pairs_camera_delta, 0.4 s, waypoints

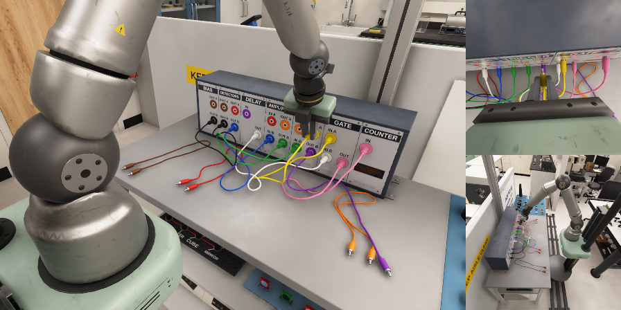R 199 -56 729, 21 62 75, 82 31 -48, 11. Base. Camera 1306, 1 -85 -53

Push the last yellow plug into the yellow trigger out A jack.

position x=+3 y=+7 z=+9 rotation rx=+0.1 ry=+0.2 rz=+0.0 grip=-11 | base forward=+0 left=+1 turn_left=+0.0
